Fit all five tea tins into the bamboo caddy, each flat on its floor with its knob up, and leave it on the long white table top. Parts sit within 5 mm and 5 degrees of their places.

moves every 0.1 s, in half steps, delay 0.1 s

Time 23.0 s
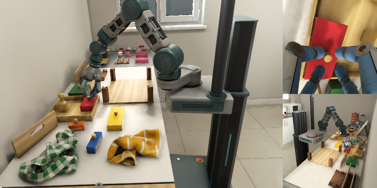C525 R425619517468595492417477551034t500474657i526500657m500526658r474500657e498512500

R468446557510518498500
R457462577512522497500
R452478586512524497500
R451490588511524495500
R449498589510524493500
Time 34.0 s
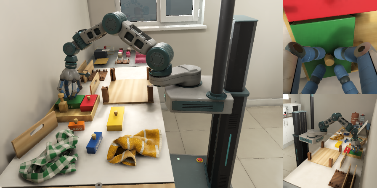C525 R397625521482597486425477438032t500475657i525500657m500526658r475500657e471530513

R500500500
hold
R500496500i499500500m500498499r501500500
R500484500i499500500m500500499r500500501
R504470498m500501500r500500501
R519458490498502501500m500501500r499500500
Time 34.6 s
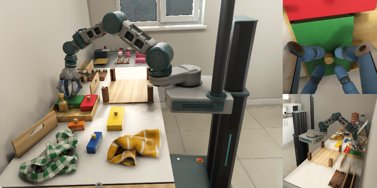C525 R397622521482597486425477438033t500474657i526500657m500525657r474500658e472528513

R540454476496504500500r500500499
R562462461492506501500
R577474452491508499500
R586484446490508498500
R586490446490508498500
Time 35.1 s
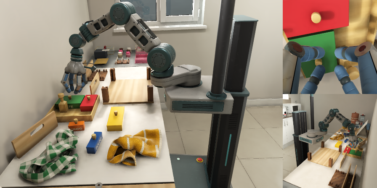C525 R412613511481596482422473444033t500474657i526500657m500526657r474500657e487515506

R587496448488508498500e565472464
R587498448488510497500
R588498445487510495500
R587500448489508494500
R587502448489508494500
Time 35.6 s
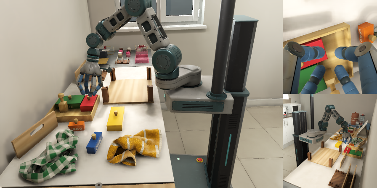C525 R435612497480594473417469454033t500474657i526500657m500526657r474500657e504508496

R588502445489508494500
R586504446488508492500
R583506450488508492500
R576508453491506493500
R565508459492504492500
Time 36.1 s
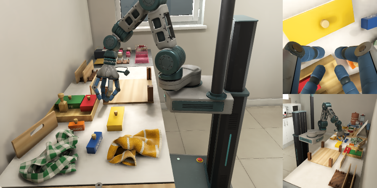C525 R458613482482592465412470464033t500474657i526500657m500526657r474500657e519503489

R545514472495502493500e522504484
R524516485497502497500
R513512495
hold
hold
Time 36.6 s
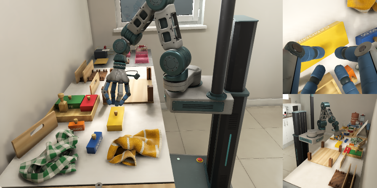C525 R467616477484591462410471467034t500474657i526500657m500526657r474500657e522504487

hold
R497512499
R496526500e481512506
R498538501e476516510
R500542500e469516515
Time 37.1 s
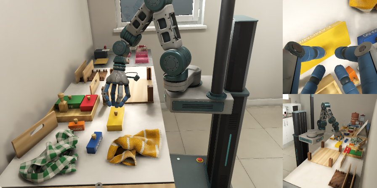C525 R467620477484591462410471467034t500474657i526500657m500526657r474500657e518506489

R500536500e472514512
R500526500e480512509
R502518499e486508504
R501512502e491506504
R499506503e494502502
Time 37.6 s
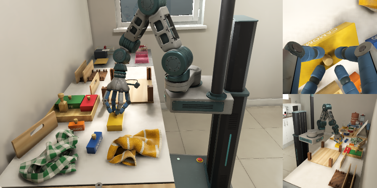C525 R467628477484591462410471467033t500474657i526500657m500526657r474500657e513509491

Re498500501
Rt500502500i495500498m500495498r504500499
Rt500506498i488500495m500488495r510500496
Rt500513494i478500489m500477489r521500490
Rt500520489i469500481m500469481r530500481
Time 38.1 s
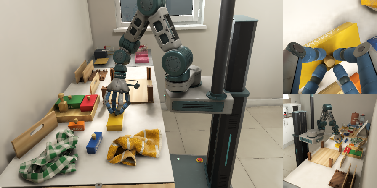C525 R467628477484591462410471467017t500481654i517500653m500517653r483500653e513509492

Rt500517490i474500483r526500483
R500498500t500509496i482500490m500483491r518500490
R499494498504502498500t500507497i485500491m500486492r515500491
R499486498507502497500
R501478497511500495500t500508496i486500492m500489494r516500491
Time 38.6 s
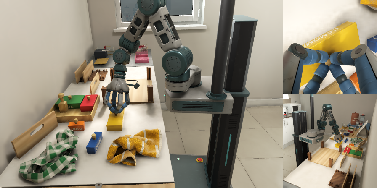C525 R467627477485592465410473467005t500486652i511500651m500510650r489500651e515508490

R499472498511500495500t500502499i492500496m500494497r508500496
R499468498507500497500t500503500i491500497m500493497r508500497
R500470500t500493506i508500507m500509507r492500507
R500482500t500499505i507500506m500508506r493500506
Rt500497504i505500505m500506506r495500505
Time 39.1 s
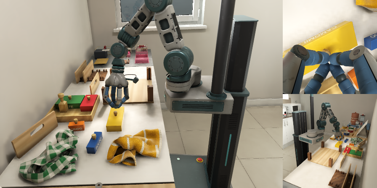C525 R467620477487595470409477465012t500484656i514500655m500515655r485500655e521505485

Rt500502501i499500502m500500502r501500502
Rt500502500r503500501
Rt500504498i494500497m500494497r506500497
Rt500513493i482500489m500482489r518500489
R500498500498502501500t500489501i511500501m500510501r489500501
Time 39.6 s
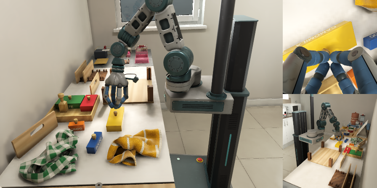C525 R467620477487595470409477465004t500488655i511500655m500512655r489500655e521505485

R500492500496506502500t500486502i515500502m500514502r485500502
R501486502494510502500m500514503
R501482502493516503500
R502482499491516504500t500498500
R501492497493512503500
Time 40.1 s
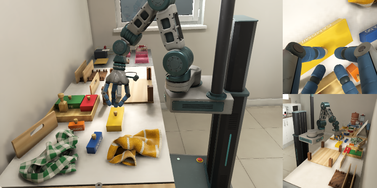C525 R467616477481592466407473477032t500475657i525500657m500525657r474500657e524504485

R498500496494508502500
R499502498
hold
hold
hold
R500514500
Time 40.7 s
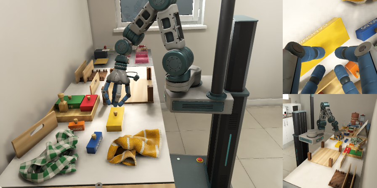C525 R466616476479591465406471481032t500474657i526500657m500525657r474500657e525504485

R500528500e482510510
R500538500e475514513
R500542500
R500536500
R500526500
